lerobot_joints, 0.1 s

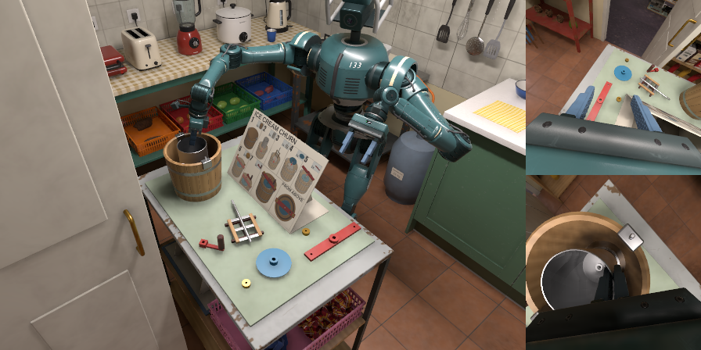R joints 96 39 -100 65 -98 82 73, 621 -333 1014, 19 -19 -96, -71 -70 0, 5. L joints 51 58 -29 132 -130 93 50, 481 265 1146, 77 -2 -64, -1 -100 1, 65. Torso joints 435. Base. Camera 1368 623 1835, -60 -48 -64, -63 78 0
{"right_j1.pos": 95.6, "right_j2.pos": 38.6, "right_j3.pos": -99.5, "right_j4.pos": 65.3, "right_j5.pos": -98.5, "right_j6.pos": 81.6, "right_j7.pos": 73.2, "right_grip.pos": 5, "left_j1.pos": 51.1, "left_j2.pos": 58.3, "left_j3.pos": -28.5, "left_j4.pos": 132.3, "left_j5.pos": -130.0, "left_j6.pos": 93.0, "left_j7.pos": 49.5, "left_grip.pos": 59, "t1.pos": 435.4, "forward.pos": 0.0, "left.pos": 0.0, "turn_left.pos": 0.0}

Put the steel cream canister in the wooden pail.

{"right_j1.pos": 95.0, "right_j2.pos": 39.0, "right_j3.pos": -99.6, "right_j4.pos": 65.9, "right_j5.pos": -98.8, "right_j6.pos": 80.8, "right_j7.pos": 73.6, "right_grip.pos": 0, "left_j1.pos": 51.1, "left_j2.pos": 58.4, "left_j3.pos": -28.4, "left_j4.pos": 132.4, "left_j5.pos": -129.9, "left_j6.pos": 92.9, "left_j7.pos": 49.6, "left_grip.pos": 59, "t1.pos": 435.3, "forward.pos": -0.1, "left.pos": 0.0, "turn_left.pos": 0.0}
